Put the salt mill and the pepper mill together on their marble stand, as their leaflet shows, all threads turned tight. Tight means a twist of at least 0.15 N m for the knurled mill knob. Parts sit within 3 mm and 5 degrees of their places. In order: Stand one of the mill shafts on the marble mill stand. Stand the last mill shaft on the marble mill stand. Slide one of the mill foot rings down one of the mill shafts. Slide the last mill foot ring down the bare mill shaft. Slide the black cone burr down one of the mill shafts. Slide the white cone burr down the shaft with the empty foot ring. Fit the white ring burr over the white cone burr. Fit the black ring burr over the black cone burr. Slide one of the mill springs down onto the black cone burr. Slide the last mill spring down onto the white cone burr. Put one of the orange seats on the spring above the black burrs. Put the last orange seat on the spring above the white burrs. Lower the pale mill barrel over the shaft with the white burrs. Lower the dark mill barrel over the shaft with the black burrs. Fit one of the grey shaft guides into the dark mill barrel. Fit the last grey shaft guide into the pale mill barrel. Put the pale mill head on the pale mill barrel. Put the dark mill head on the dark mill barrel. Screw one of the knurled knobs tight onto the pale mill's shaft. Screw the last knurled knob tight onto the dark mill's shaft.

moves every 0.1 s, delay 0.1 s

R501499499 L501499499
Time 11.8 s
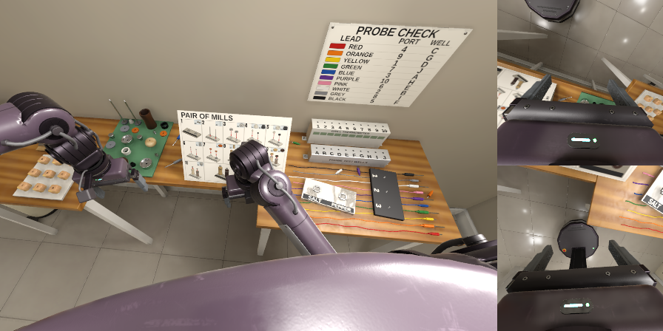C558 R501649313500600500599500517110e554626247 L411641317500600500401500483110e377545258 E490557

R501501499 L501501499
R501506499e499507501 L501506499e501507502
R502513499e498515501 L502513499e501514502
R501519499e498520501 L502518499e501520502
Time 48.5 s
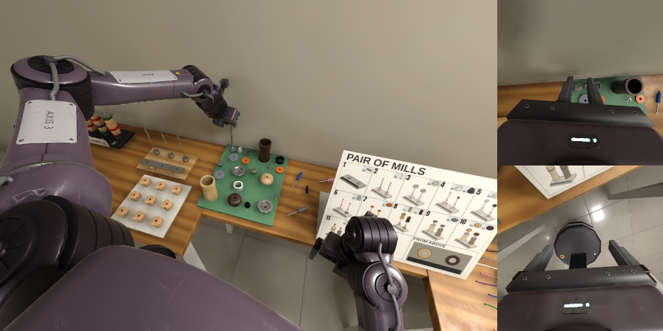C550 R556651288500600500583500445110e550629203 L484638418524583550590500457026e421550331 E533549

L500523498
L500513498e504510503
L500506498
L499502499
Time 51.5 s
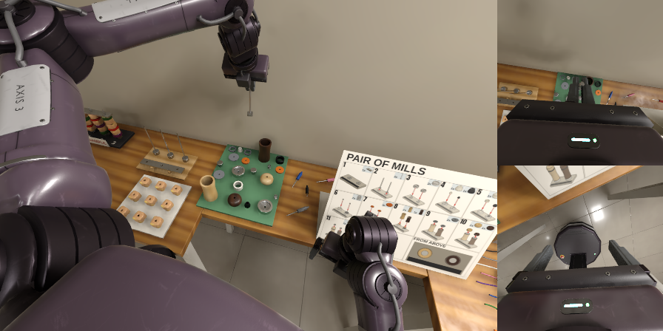C550 R556651288500600500583500445110e549629203 L504581397511583555598500481005e429527329 E533549

L510471488500496500500e517474494
L507480492500497500500e513480494
L504488495e509486496
L502492497e506491497
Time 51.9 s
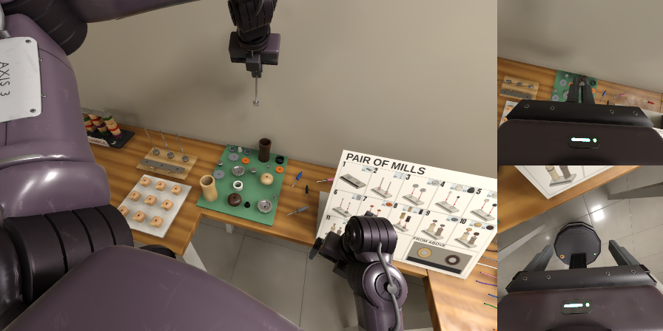C550 R556651288500600500583500445110e549629204 L507571394509583555599500485005e434517327 E533549

L501496497
hold
hold
hold
B501499498
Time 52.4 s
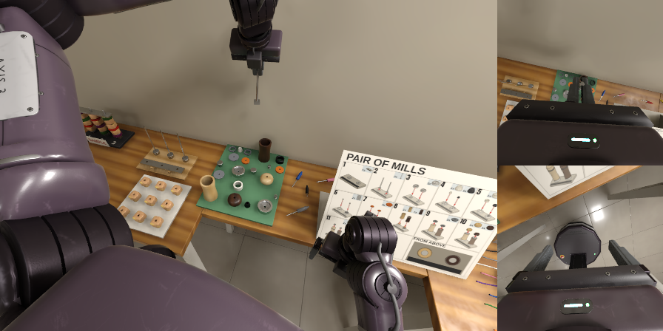C550 R556651288500600500583500445110e549629204 L507570393509583555599500485005e434516326 E533549

B502494490
B505488479
B507482469
B509476459
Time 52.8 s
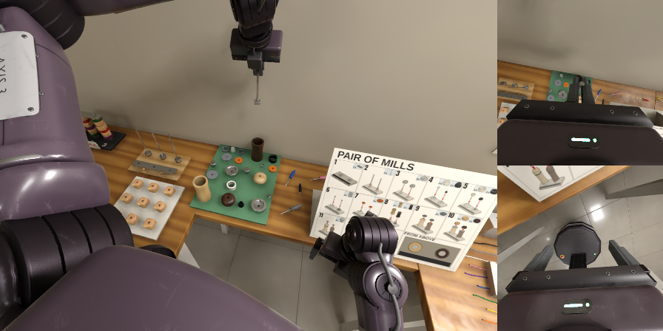C550 R557651288500600500583499445110e551629203 L508570393509583555599499485005e436516326 E533549

L503499498500499501500 B511471450
L501498498 B513466442
B513462435
B514460430
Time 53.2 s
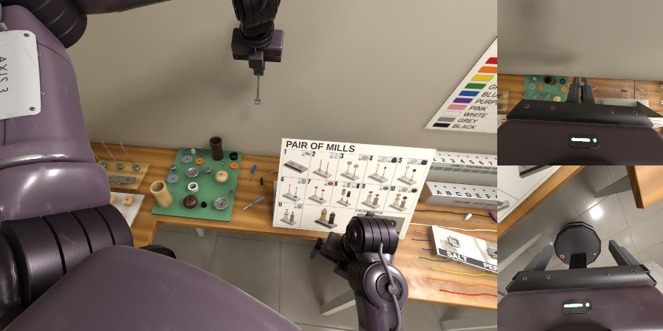C550 R556651288500600500583500445110e550629203 L508571393508583555599500486005e436516325 E533549

B515458426
B515456423
B515455422
B515455423
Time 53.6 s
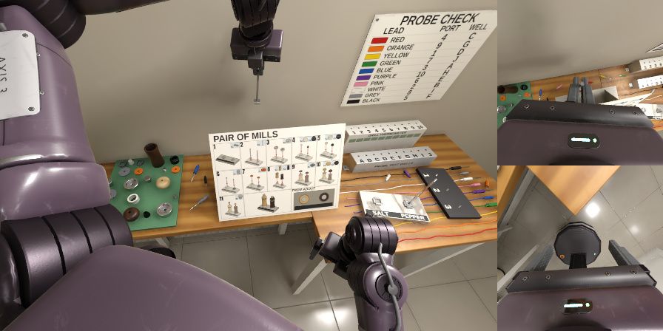C550 R556651288500600500583500445110e549629203 L507570393508583555599500486005e435516325 E533549

B515456426
B514459429
B513463434
B512466441
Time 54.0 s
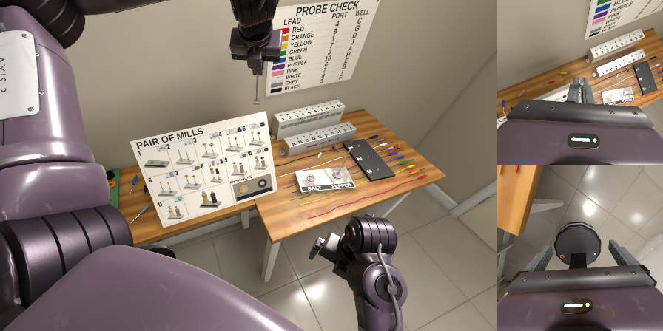C550 R555651288500600500583500445110e548629203 L507570393508583555599500486005e434516326 E533549

B511470449
B510476458
B508482467
B505487477
